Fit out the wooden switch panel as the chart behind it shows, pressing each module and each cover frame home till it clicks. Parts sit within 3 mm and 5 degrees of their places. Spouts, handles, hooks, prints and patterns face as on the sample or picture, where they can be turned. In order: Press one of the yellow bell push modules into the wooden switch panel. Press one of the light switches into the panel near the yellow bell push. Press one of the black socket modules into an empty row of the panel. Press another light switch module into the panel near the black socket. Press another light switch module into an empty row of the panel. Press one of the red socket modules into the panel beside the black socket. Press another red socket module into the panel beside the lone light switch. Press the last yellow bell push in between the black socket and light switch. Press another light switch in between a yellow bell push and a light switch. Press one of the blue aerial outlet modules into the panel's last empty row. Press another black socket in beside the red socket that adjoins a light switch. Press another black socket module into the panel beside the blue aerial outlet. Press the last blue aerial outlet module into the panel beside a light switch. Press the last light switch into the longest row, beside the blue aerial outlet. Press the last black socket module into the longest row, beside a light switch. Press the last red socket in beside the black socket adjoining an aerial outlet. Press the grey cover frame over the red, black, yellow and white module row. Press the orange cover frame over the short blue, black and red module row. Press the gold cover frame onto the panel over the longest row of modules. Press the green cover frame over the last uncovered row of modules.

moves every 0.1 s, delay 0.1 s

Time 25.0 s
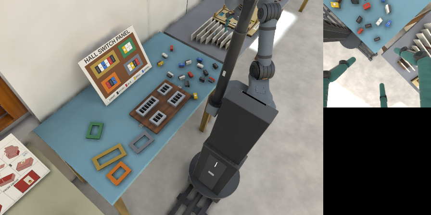C556 R618746560500600501423499564128e629667502

hold
B501500502
B503500509
B506500518
B510500528
B513500536
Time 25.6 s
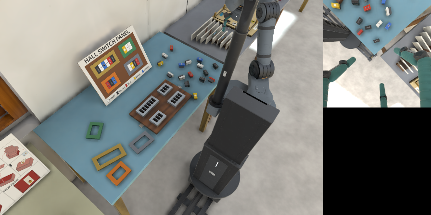C556 R613746561500600501420499560128e626667504

B516500544
B519499552
B522498559
B525497564
B527495569
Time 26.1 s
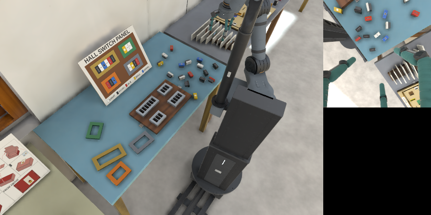C556 R593746566500600501411500545128e618667511

B528493573
B530491577
B531489580
B530487580
B529485580
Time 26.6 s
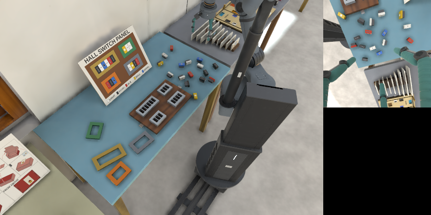C556 R563746564500600500401500514128e602667520

B528484579
B526483578
B523482574
B521482570
B518483565
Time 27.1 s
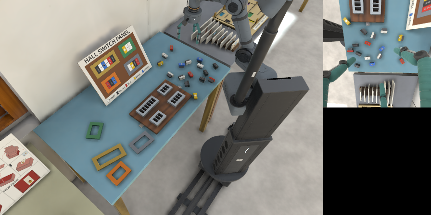C556 R541746551500600500401500485128e592667521

B515484559
B513485552
B510486545
B507489536
B506492528
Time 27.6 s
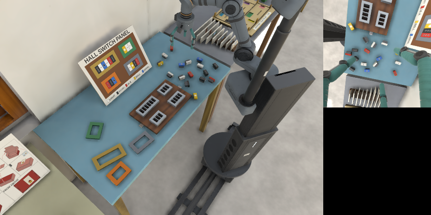C556 R532746538500600500405500468128e587667518

B504494519
B502497510
hold
hold
hold
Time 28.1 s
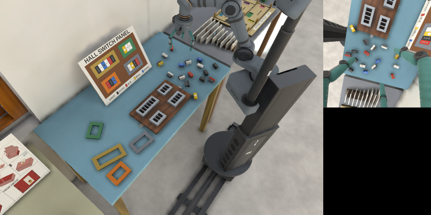C556 R530746534499600500407499463128e586667516

R500502500
R500508500e500508500
R500516500e500517500
R500523500e500522500
R500527500e500522500
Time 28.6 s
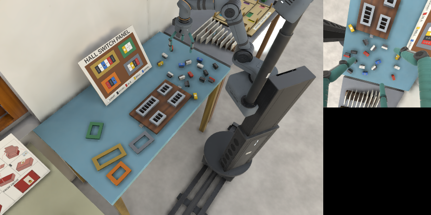C556 R530753534499600500407499463128e586673516

R500526500e500521500
R500521500e500520500
R500518500e500520500
R500517500e500520500
R500513500e501519500
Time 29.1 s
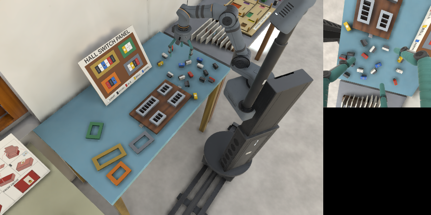C556 R530765534499600500407499463128e586684516

Re501511500
hold
hold
hold
hold
R498502502500497500460
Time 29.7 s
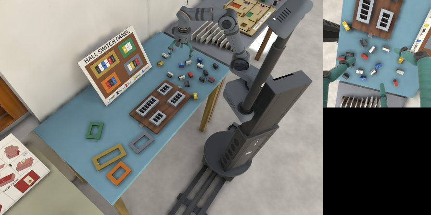C556 R530766534499600500407499463128e586687516

R495504503500492499460
R490507506501482498460
R484511510502473498460
R482513512502468497460
R481513513502465497460
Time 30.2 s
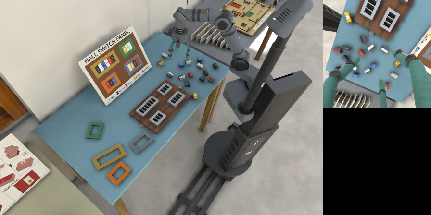C556 R526769537501600502419502441103e580690518

R482513513503465498468
R482513513503465499500
R483513514503465499500
R483513516504465500500
R483513517504465500500
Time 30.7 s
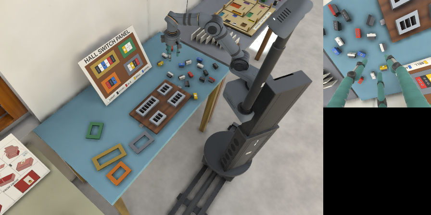C556 R516776544503600509474509404062e570699521

R483513517503465500500
R483514518503465501500
R483515518504466502500
R484519518503467502500
R486522517503470502500
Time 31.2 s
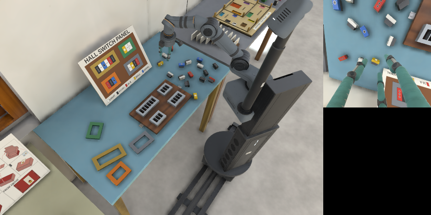C556 R506784554494599515538516409062e566705524

R490517512502478502500
R494509506501488502500
R498504503500495501500
R499502500
R499501500
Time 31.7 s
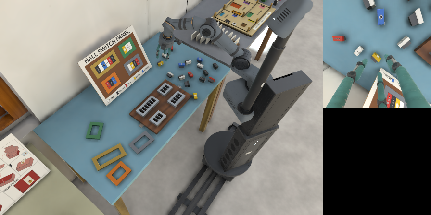C556 R502792559487598515567519428062e565709529

R500501500
hold
hold
hold
R499497500
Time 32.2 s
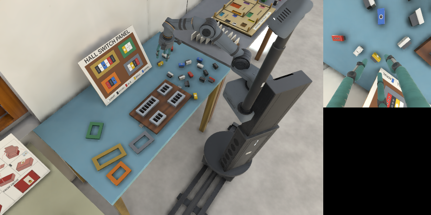C556 R502792559487598515567519428062e566709529

R499496501
R499503501
R499514501500501500500
R500522501
R500525500
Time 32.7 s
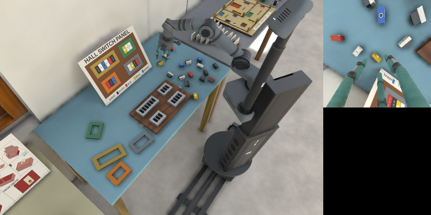C556 R501795560487598515566520428062e565710529

R500524500
R500522500
R500514500
R500508500
R500503500
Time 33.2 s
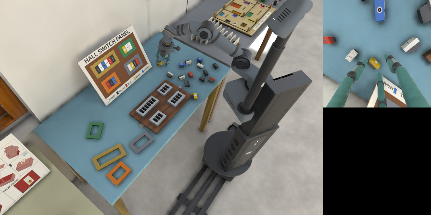C556 R501806560487598515566520428062e563715530

R500502500
R500502499
hold
R500500500
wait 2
R500502500
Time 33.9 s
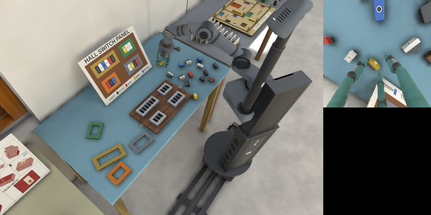C556 R501807560487598515566520428062e563715530

R499505499
R499508499500500501500
R500510499
R501509500
R500507500501500500477
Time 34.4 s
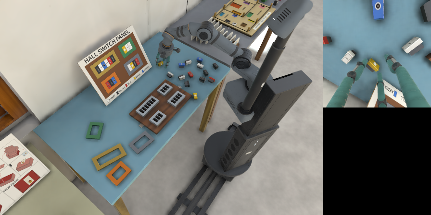C556 R501810559486598515566520428062e563716530

R500504500
hold
R500500501
hold
hold
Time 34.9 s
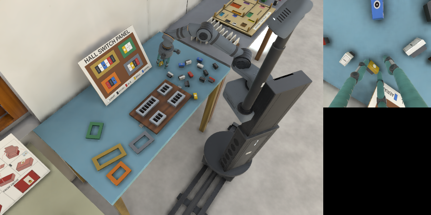C556 R501812559486598516566521428051e562717530

hold
hold
hold
hold
R500493497499501500500
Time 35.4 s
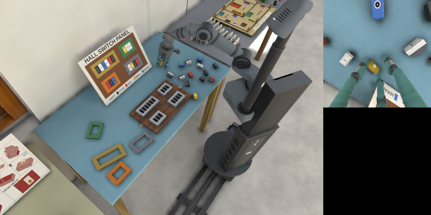C556 R501812559486598516566521428050e562717530

R500484493500503500500
R500474485500508500500
R499470477500512499500
R499478473500515499500
R499489471499517499500
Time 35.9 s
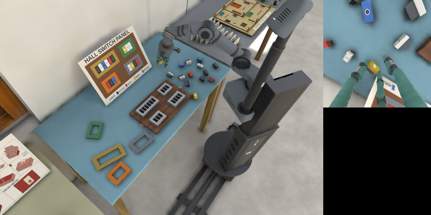C556 R501802553488598516558521421050e563711526

R499496470496517497500
R498496472492516496500
R498496473486516495500
R498495473481517494500
R498494474478517495500
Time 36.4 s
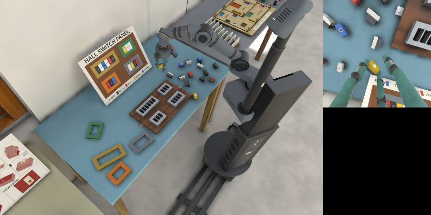C556 R500798538498600507531507405050e558713519

R498494474477516497500
R499495475477516499500
R500495475477517500500
R501495477477517501500
R501495476477516502500
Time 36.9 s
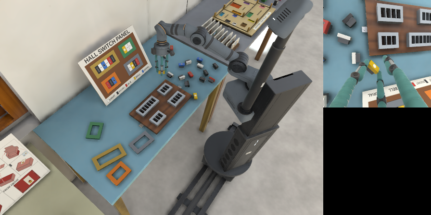C556 R500794522498592462496461408050e556721529

R501495476477516504500
R501495476477517505500
R502496477478517507500
R503496476479517508500
R504498476479517509500
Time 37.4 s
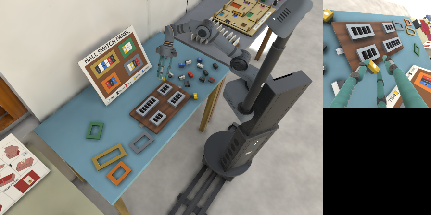C556 R500792510478570433478429433050e564715536

R505500477480516510500
R505506478482516510500
R505511480485514509500
R504510486490509507500
R502505493495505504500
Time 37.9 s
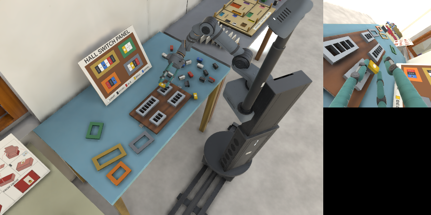C556 R502794497444535425479406472050e567717540

R501502498498502501500
R501502499
R501502500
hold
hold
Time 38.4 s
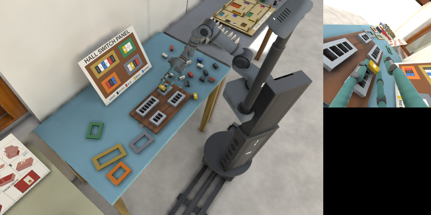C556 R503795496441531426481405476050e567718540

hold
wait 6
R501502499
R501504498501500500500
R501505498
R500505499
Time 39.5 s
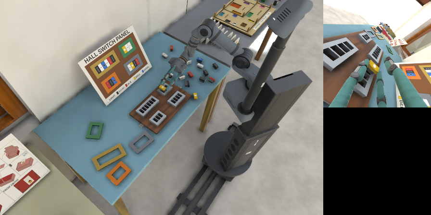C556 R503796495441532426481405475050e566719540

R500505500
R500505501
R500504500
hold
R500500500
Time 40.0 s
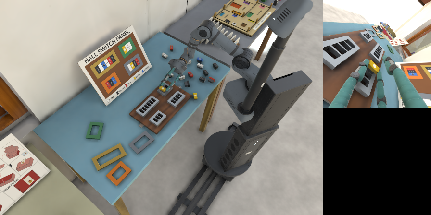C556 R503799495441532426481405475050e565721541

hold
hold
R500505500
R500511500501500500500
R499514500502500499500
R499513499502500498500
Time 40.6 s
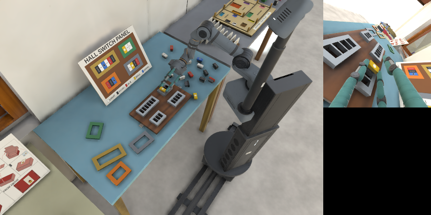C556 R503801495441532426481405475050e565722541

R499513499503500498500
R499516499
R499518499504500497500
hold
R499514499503500498500
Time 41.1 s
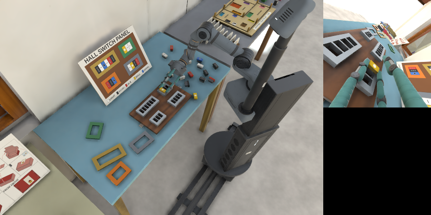C556 R503802495441532426480405475050e564724541

R499508500502500499508
R500504500501500500500
R500500500500500500510
R500499500
R500499500
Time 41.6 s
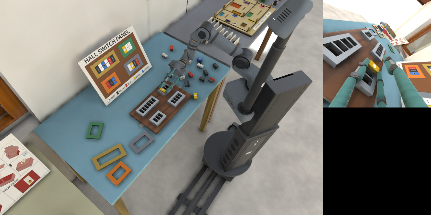C556 R503802495441531426481405475057e564724541

hold
hold
hold
R502494503502498499500
R505489507505496497500
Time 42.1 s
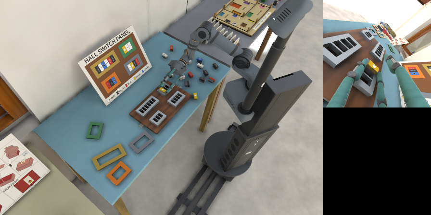C556 R503802495441532426481405475061e564723541

R510489516510492493500
R516494524515488489497
R519498529519487488497
R520500530521486488500
R521500531522485489500
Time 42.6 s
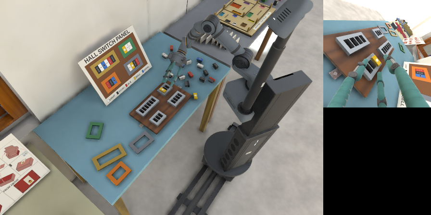C556 R511798506462559429474419447058e572709540

R522501531522484490500
R522502530523485492500
R523502530524485493500
R524502529524484494500
R524503529524484495500
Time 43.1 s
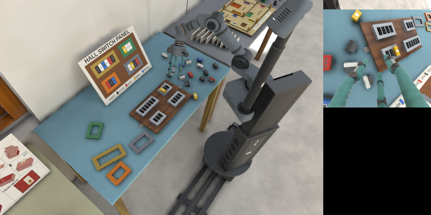C556 R521798522488586451481449416058e574703535

R525503530525485496500
R525503531525485497500
R527504531525484499500
R527504531524484500500
R527503532521485501500
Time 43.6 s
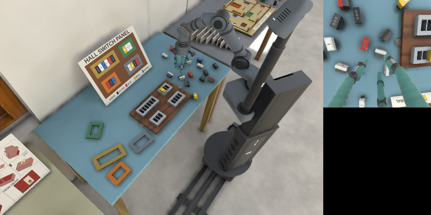C556 R535799539499600493506493400058e580694525

R527503533518485502500
R527502533511484501500
R525502532504485500500
R520508526501489500500
R514513519500492500500
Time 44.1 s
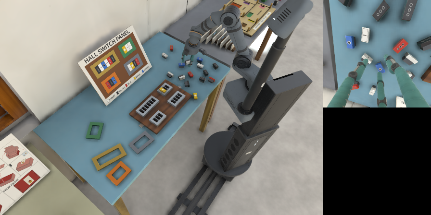C556 R548801557493598519533520408058e592688526

R507512509
R503509502500499499500
R501506500
R500503500
R500502500
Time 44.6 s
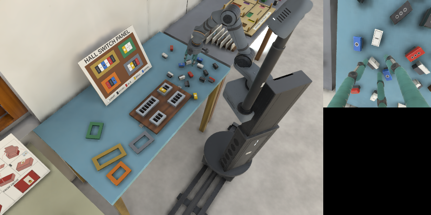C556 R552806562492598518540520410058e592690531

hold
hold
hold
R500502501
R500505501500499501500
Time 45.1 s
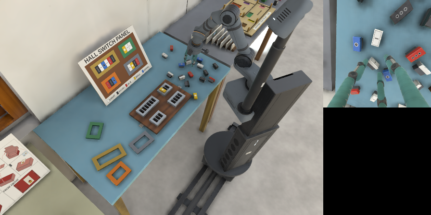C556 R552807562492598518540520410058e592690531

R501510501
R501512501
R500511500
R499507500500501500481
R500504500
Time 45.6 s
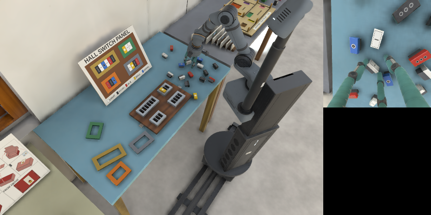C556 R552812563491598518540520411058e590692533

hold
hold
R500500500
hold
hold
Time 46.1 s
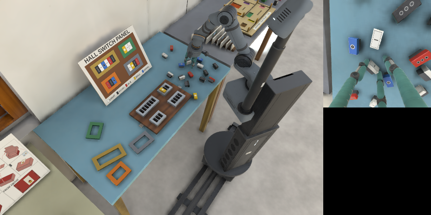C556 R553812563492598518540520410051e589692533

hold
hold
hold
hold
hold
R500493499
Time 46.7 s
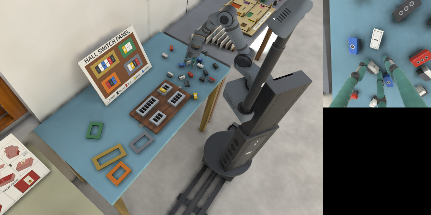C556 R553812563492598518540520410050e589692533

R499483498
R495468493500503500500
R490459486500507500500
R484464478500510499500
R480476474500512499500
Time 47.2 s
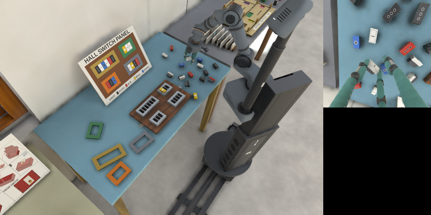C556 R550798558492598519534520408050e595687527

R478488473499514499500
R480496473495514499500
R480499474489514499500
R480498476483513499500
R480498476478513499500
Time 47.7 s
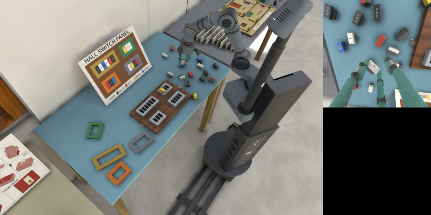C556 R539793543499600508509509401050e587688520

R480497476476513500500
R480497476476513502500
R480497476476514504500
R481498477476514505500
R482498478476513506500
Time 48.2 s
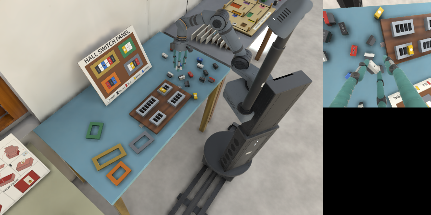C556 R528791530495594466485466407050e579696530

R482498478476514507500
R482498478477514508500
R483499478478514509500
R483500478478514510500
R484501478478514511500
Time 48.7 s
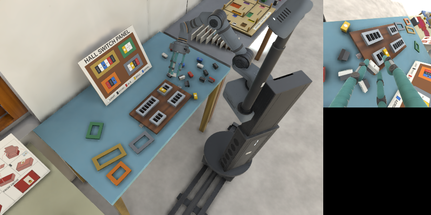C556 R517790516468566431472425440050e578704542

R485503478479514512500
R486508479481514512500
R488513481484512511500
R492512487489509508500
R496508493494505505500
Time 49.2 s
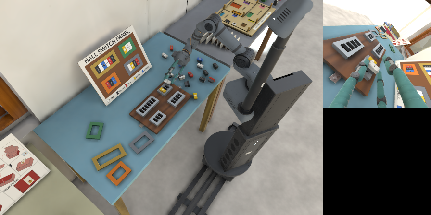C556 R510794505444534425479406473050e574714547

R500504498498502502500
R501503499
hold
R500502500
hold
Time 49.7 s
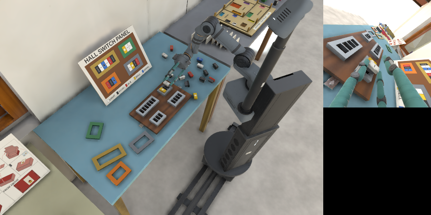C556 R510796504440530426481405477050e572719548

hold
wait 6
R501502499
R501504498501500500500
R501504499
R501505499
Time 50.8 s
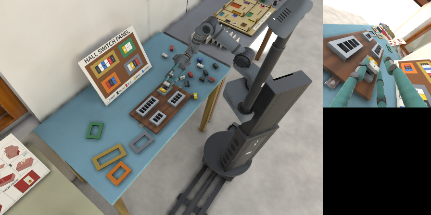C556 R510797504440530426481405476050e572720548

R500506500
R500505501
R500503501
R500501500
hold
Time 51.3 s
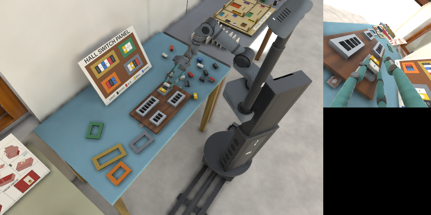C556 R510799504440531426481405476050e571721548

hold
hold
R500505500500499499500
R500511500501499499500
R500513499502500499500
R499513499502500498500
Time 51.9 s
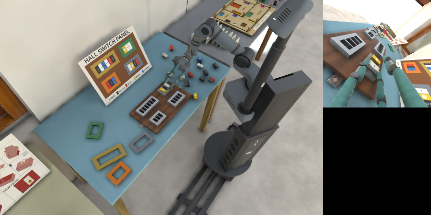C556 R510801504441531425481405475050e570723549

R499514499503500497500
R499515499
R499517499503500497500
hold
R499513499502500498500
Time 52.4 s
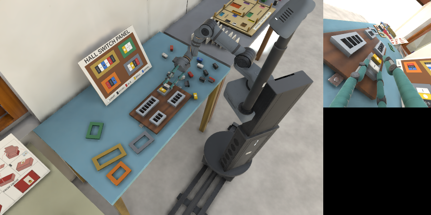C556 R510802504441531426481405475050e570725549

R500508500501500499508
R500503500501500499500
R500500500500500499510
R500499500500500500500
hold
